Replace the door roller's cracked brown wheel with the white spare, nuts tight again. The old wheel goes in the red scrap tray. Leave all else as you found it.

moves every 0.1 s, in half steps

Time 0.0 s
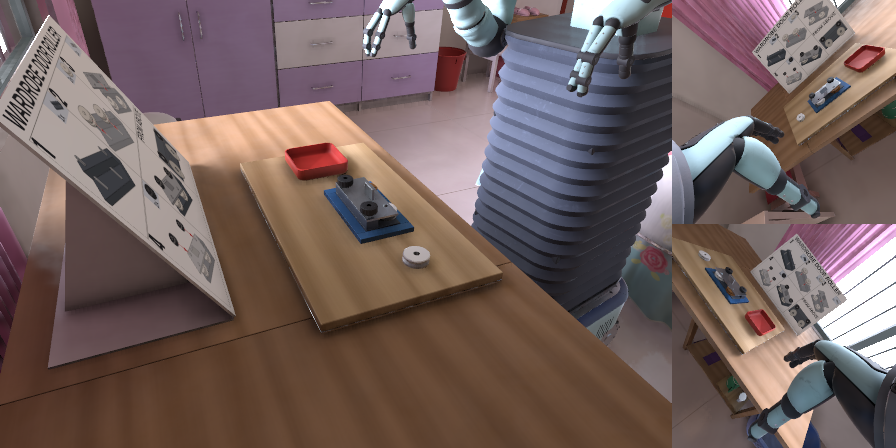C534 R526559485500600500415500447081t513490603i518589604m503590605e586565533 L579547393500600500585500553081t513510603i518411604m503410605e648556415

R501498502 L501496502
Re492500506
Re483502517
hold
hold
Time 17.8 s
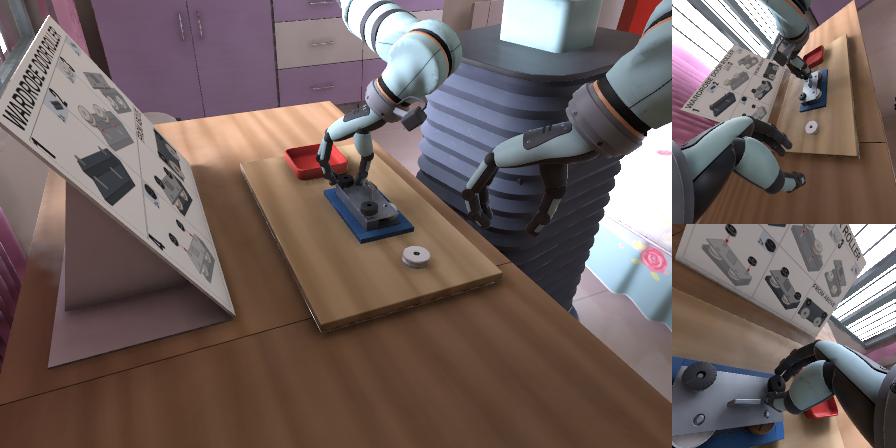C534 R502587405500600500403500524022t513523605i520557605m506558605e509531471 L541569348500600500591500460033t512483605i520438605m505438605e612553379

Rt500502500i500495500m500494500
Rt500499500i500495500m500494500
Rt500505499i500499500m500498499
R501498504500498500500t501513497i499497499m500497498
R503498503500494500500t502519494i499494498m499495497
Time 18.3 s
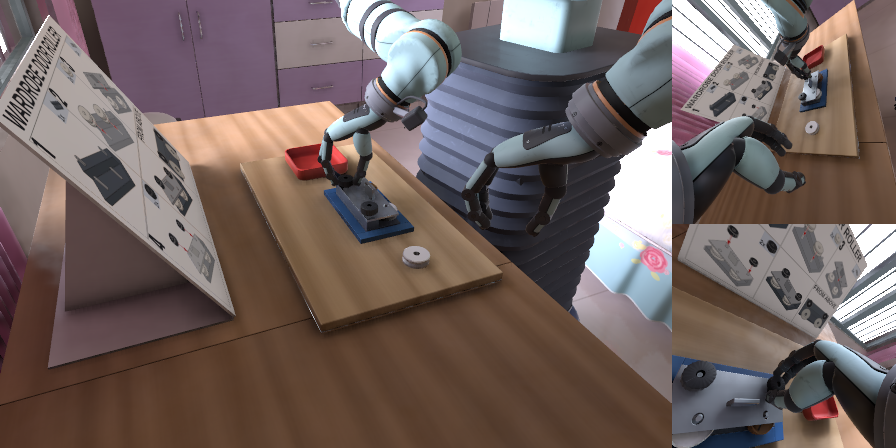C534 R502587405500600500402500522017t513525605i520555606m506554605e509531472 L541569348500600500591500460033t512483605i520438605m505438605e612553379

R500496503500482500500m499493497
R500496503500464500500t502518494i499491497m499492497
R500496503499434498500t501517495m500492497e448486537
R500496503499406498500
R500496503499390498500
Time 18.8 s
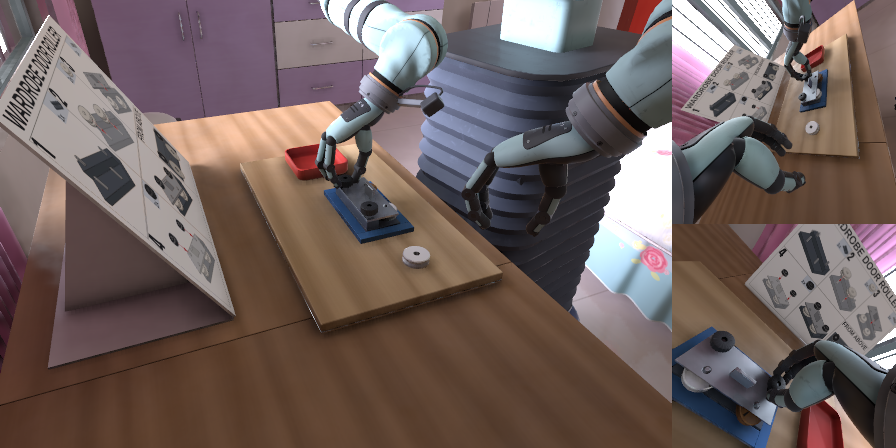C534 R501587405500600500407500464016t513526605i520554605m505553605e498529480 L541569348500600500591500460033t512483605i520438605m505438605e612553379

R500496503500384500500e427456559
R501496502500382500500
R501498502500384497500e449444542
R501498502500394497500
R503496503499408498500
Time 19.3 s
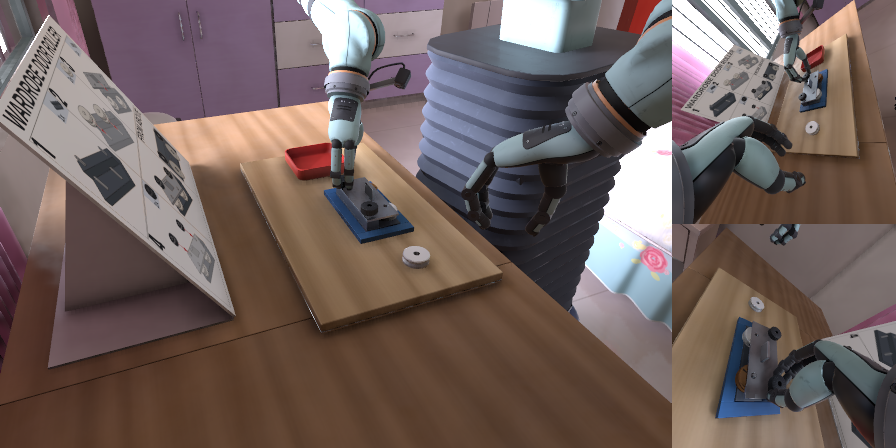C534 R502587405499600501485501401016t512526605i520554605m505553605e483515492 L541569348500600500591500460033t512483605i520438605m505438605e612553379

R504498505499418496500e490420472
R500498503500428497500e500428462
R497496500499440498500e504496489
R500496500497446500500e507560515
R501496502499446498500e515580519
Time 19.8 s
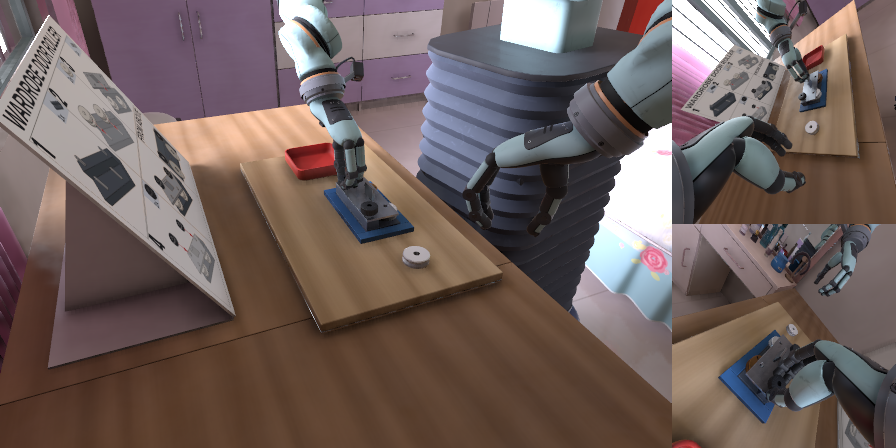C534 R501587405499600500545501411015t513526605i521554605m505553605e482509490 L541569348500600500591500460033t512483605i520438605m505438605e612553379

R501496502499460498500
R501496502499482498500
R504496502t500514495i498492498m500494498
Rt500512496i498493498m500495498
Rt500514495
Rt500514496
Rt500506498i500497499m500498499
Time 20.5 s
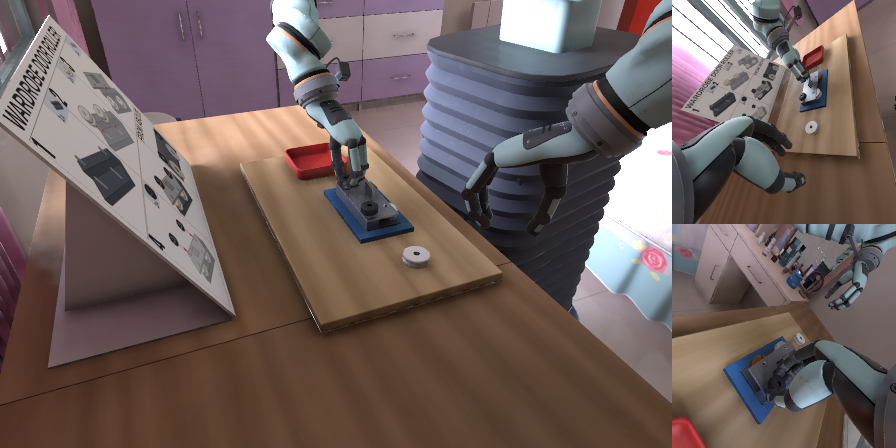C534 R501587405500600500556500417016t513525605i520554605m505553605e484516490 L541569348500600500591500460033t512483605i520438605m505438605e612553379

R504496502500502500500t500499500i501500500m500501500
R504496502500520500500i500501500
R503494500501542502500t500499500i500502500m500502500
R501494502501558502500t500499500i500503500m500503500
R502496506500564500500t501497500i500504500m500504500e493470498
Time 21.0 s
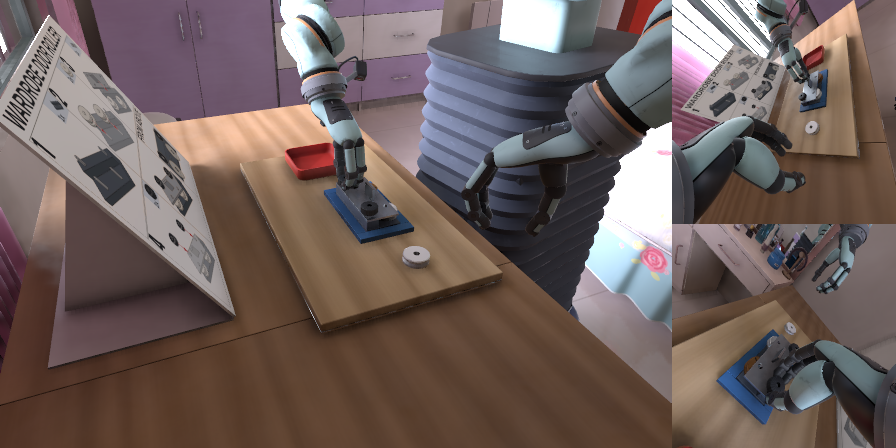C534 R501587405499600501531501405022t512522605i521556605m505556605e482508489 L541569348500600500591500460033t512483605i520438605m505438605e612553379

R504496505499564498500t501494499i500505500m500505500
R503498503499572498500t500496499i499503500
R500498503498592501500t500498500m501502500
R498496501500612503500
R499494498500618503500e545560463
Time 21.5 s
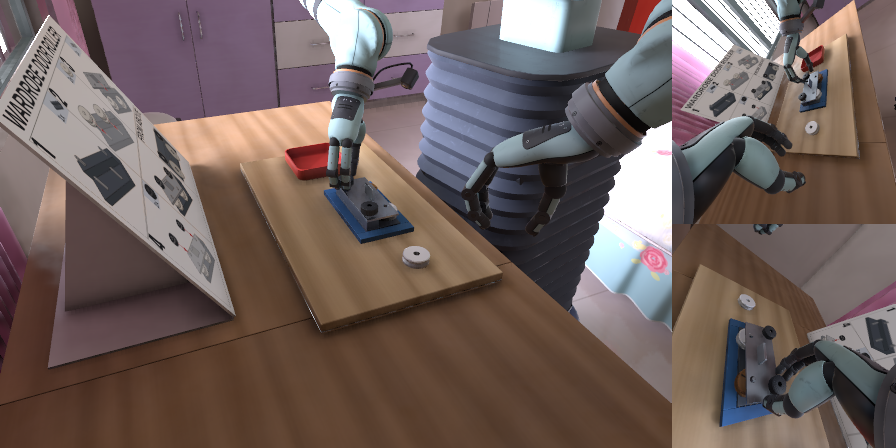C534 R502587405501600501453501411031t513517605i520560605m505560605e485520491 L541569348500600500591500460033t512483605i520438605m505438605e612553379

R500496500500618503500
R501498502500618503500e570546437
R503498503500614503500
R504498505503598503500
R502500506504576502500
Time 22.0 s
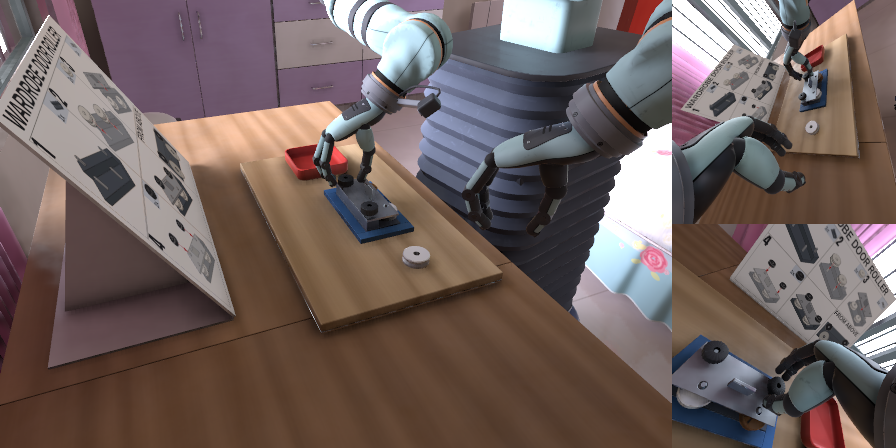C534 R502586404501600499400501497030t513518605i520560605m506560605e503531477 L541569348500600500591500460033t512483605i520438605m505438605e612553379

R502500506503552500500
R502500506501532502500e527496476
R501500504501514502500
hold
hold
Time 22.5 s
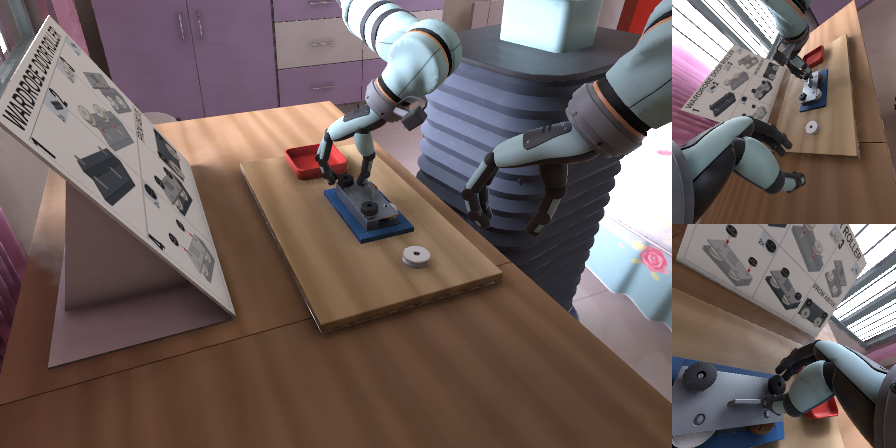C534 R502587405500600500403500524030t513518605i520560605m506560605e509531471 L541569348500600500591500460033t512483605i520438605m505438605e612553379

Rt500503500i500499500m500499500
R501496504t500507500i500495500m500495500
hold
Rt500506500i500495500m500495500
Rt500505500i500495500m500495500
R500496503500498500500t500500499i500499500m500495500
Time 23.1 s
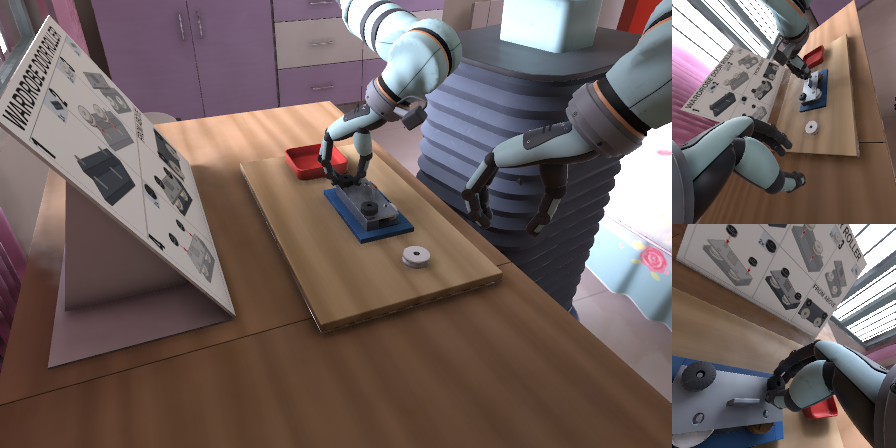C534 R502587405500600500403500523018t513524605i520555606m506554606e509531472 L541569348500600500591500460033t512483605i520438605m505438605e612553379

R501496502500496500500t500506498i500497499m500498499
R501496502500492500500t501513496i499494498m499496498
R503496503498478501500t501518494i499492497m499493496
R503496503498456501500
R500496503500426500500t501516495i499491497
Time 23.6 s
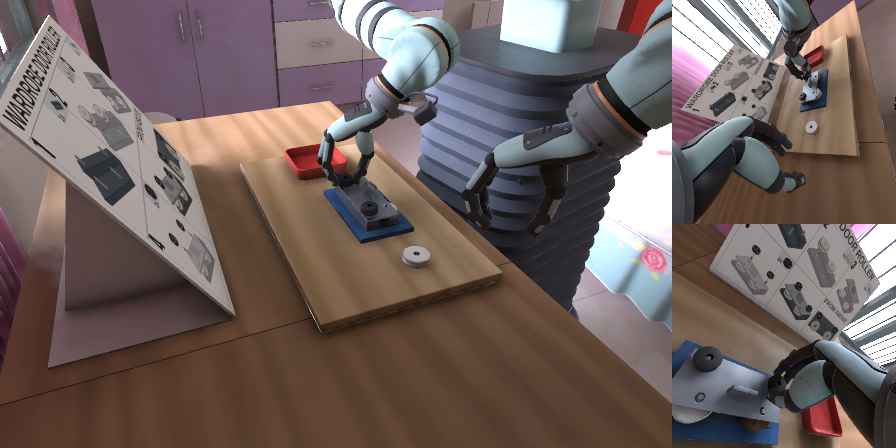C534 R502587405499600500400499497016t513526604i520555605m505554605e505531475 L541569348500600500591500460033t512483605i520438605m505438605e612553379

R500496503500400500500t501515495e423472555
R500496503500386497500
R500496503500384497500e430452560
R501496502499384498500
R501496502499386498500
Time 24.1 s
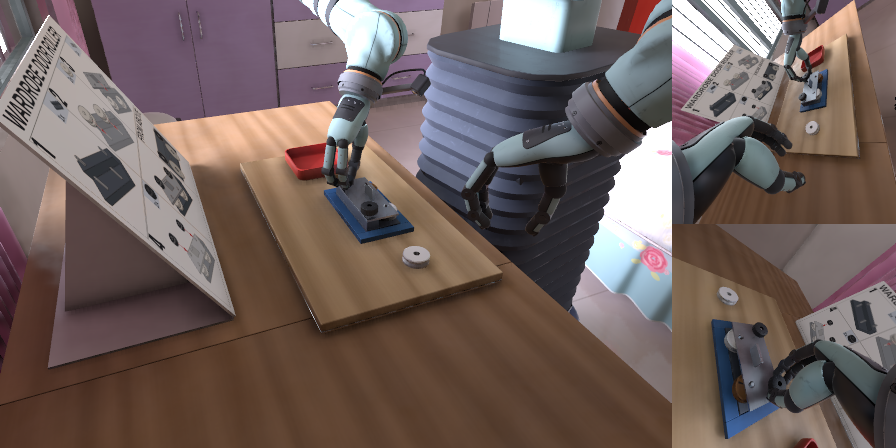C534 R502587405499600501455500411015t513526604i520554605m504554605e486521490 L541569348500600500591500460033t512483605i520438605m505438605e612553379

R501496502500398497500e466438515
R504496502500410497500e479426486
R504496502500420497500e494416464
R500496500499434498500
R499494498497444500500e505514496
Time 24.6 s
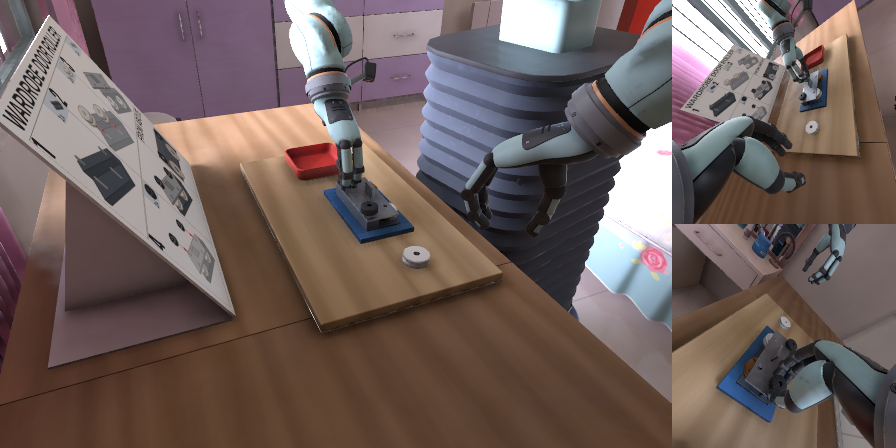C534 R501587405499600501529501404015t513526604i520553605m504553604e482503487 L541569348500600500591500460033t512483605i520438605m505438605e612553379

R502494499498446501500e508568519
R501496502499448498500
R503496503500466497500
hold
Rt501514496i498494498m501495498
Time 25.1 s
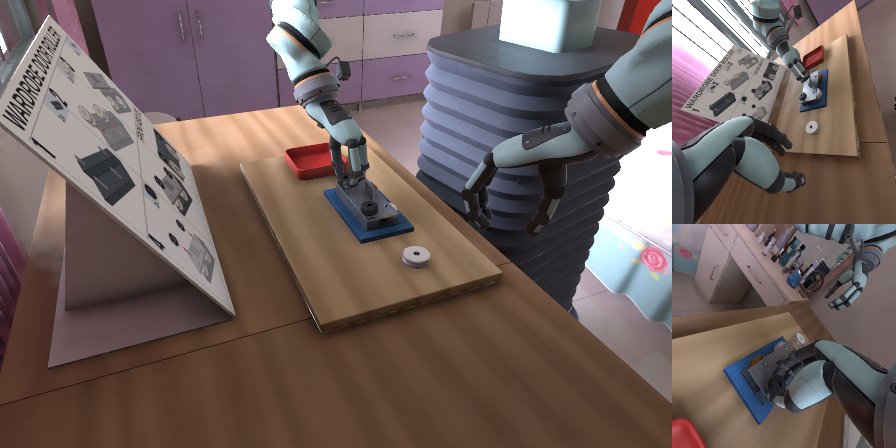C534 R501587405500600500556500417015t513526604i520553605m504553604e484514490 L541569348500600500591500460033t512483605i520438605m505438605e612553379

Rt501515495i498493498m501494498
Rt501512497i499495499m500495499
R503496500498502501500t500504499i500498500m500498500
R504496499498506501500t500499500i501500500m499500500
R503496500498526501500t500499500i500501500m500502500
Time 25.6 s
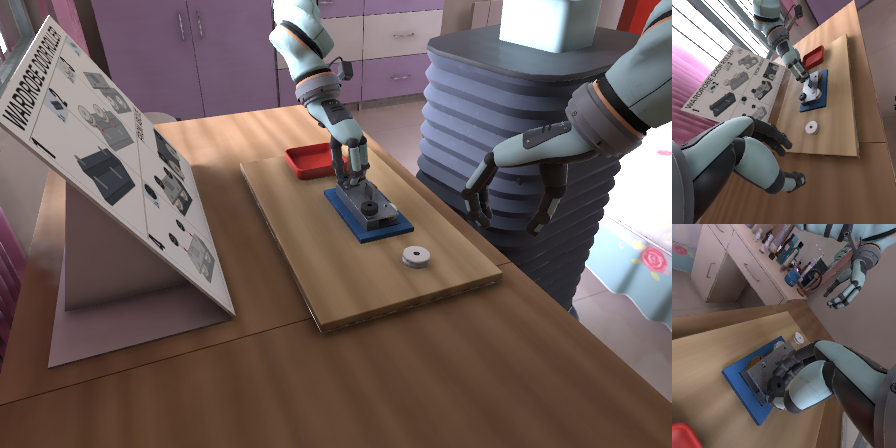C534 R502587405500600500552500415019t513523605i521554605m504553605e483514490 L541569348500600500591500460033t512483605i520438605m505438605e612553379

R501494502500548500500t500499500i500502500
R503494503500556500500t500499500i500503500m500503500
R504496505500558500500t501496500i500505500m500504500e496472493
R505496503500558500500t501496499m500504500
R503496503500566500500m501504500
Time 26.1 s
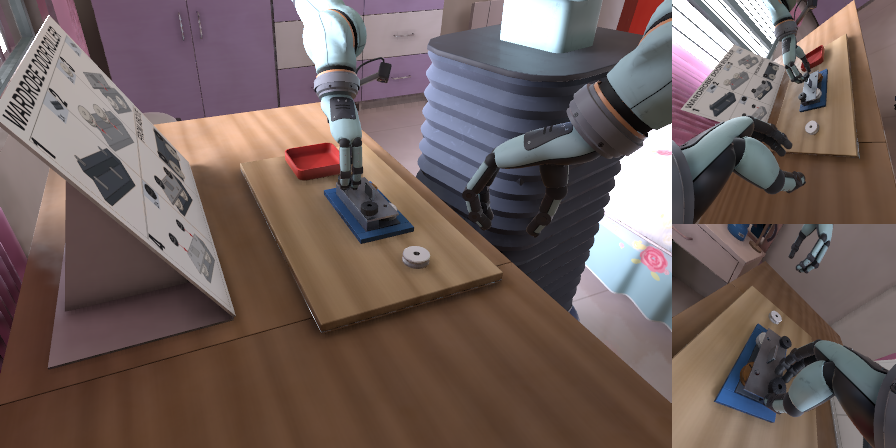C534 R502586405500600501501501400028t513519604i521559605m504559605e481506489 L541569348500600500591500460033t512483605i520438605m505438605e612553379

R500498503500588500500t500499500
R498498501498608501500t499500500i499501500
R497496500497616503500
R500496500500618503500e556550449
R501496502501618502500
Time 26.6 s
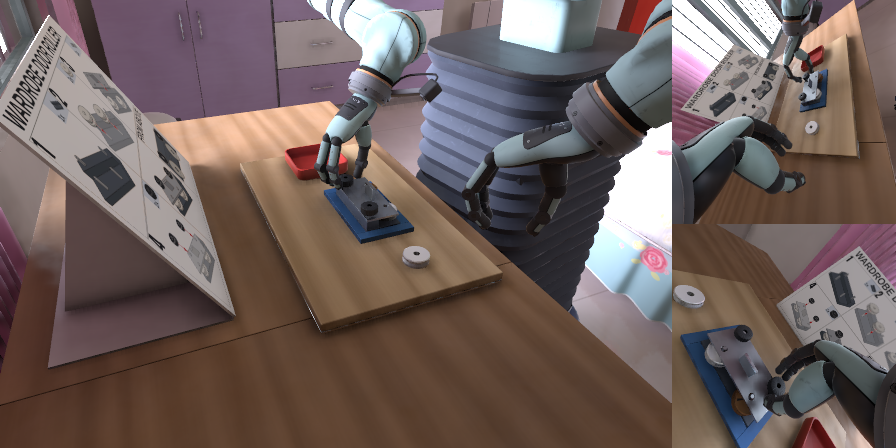C534 R502586404501600500415501448030t513518604i520560605m505561605e490523485 L541569348500600500591500460033t512483605i520438605m505438605e612553379

R503498503503614503500
R501500504503600503500e573526438
R502500506503580503500
R502498506501554502500
R502498506501534502500
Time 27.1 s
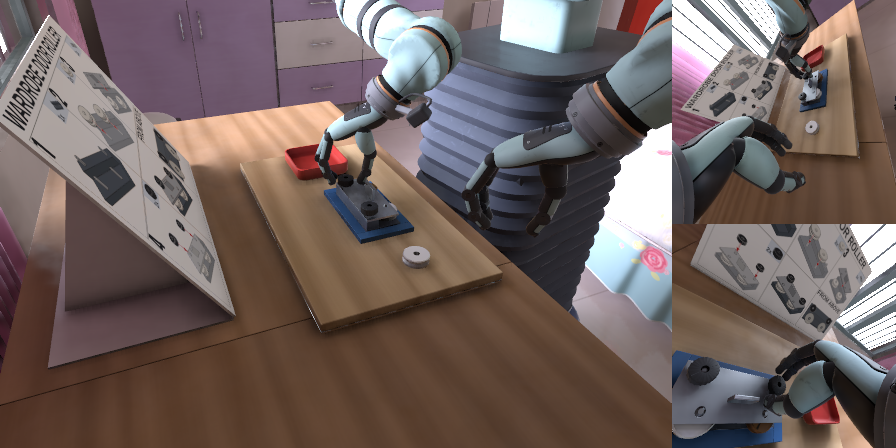C534 R502586404500600500402500520030t513518604i520560605m505561605e506529472 L541569348500600500591500460033t512483605i520438605m505438605e612553379

hold
hold
hold
R500498503t500504500i500496500m500495500
R498498504
Rt500504500i500496500m500495500
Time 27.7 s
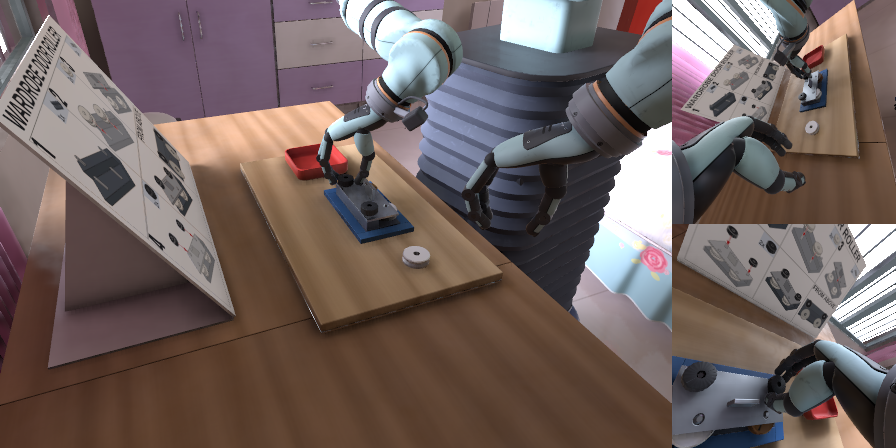C534 R502587405499600500403499523023t513521604i520557605m505556605e508529471 L541569348500600500591500460033t512483605i520438605m505438605e612553379

R501496504499500498500t500503500i500496500m500495500
Rt500503500i500496500m500495500
R501498502500498500500t500503500i500498500m500500499
Rt500502499m500499499
R503496503500494500500t501508498i500496499m500496498
